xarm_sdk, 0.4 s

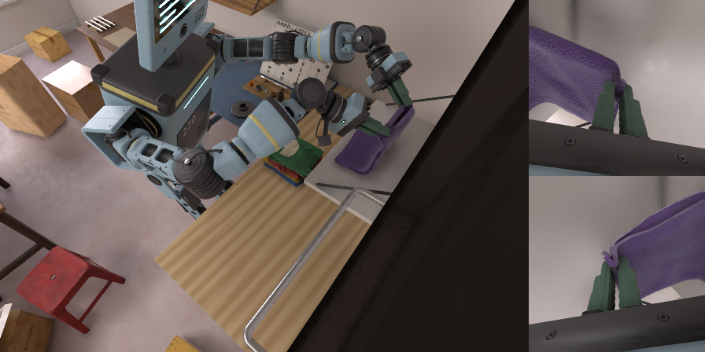R 722 -96 1324, 91 10 -40, -41 15 -90, 6. L 765 33 1322, 65 -65 -40, 41 -15 90, 7. Base. Camera 642 -659 1854, -23 54 -81, 94 34 -4
right.set_servo_cartesian([722.1, -95.6, 1324.5, -113.8, 10.0, -88.1])
right.set_gripper_position(50)
left.set_servo_cartesian([765.2, 33.4, 1321.5, 113.7, 9.7, 49.3])
left.set_gripper_position(58)
base.move(0.0, 0.0, 0.0)

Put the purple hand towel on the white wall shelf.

right.set_servo_cartesian([729.8, -98.0, 1316.5, -114.1, 10.2, -88.8])
right.set_gripper_position(51)
left.set_servo_cartesian([772.6, 31.4, 1314.1, 114.2, 9.8, 49.4])
left.set_gripper_position(43)
base.move(-0.1, -0.1, 0.0)
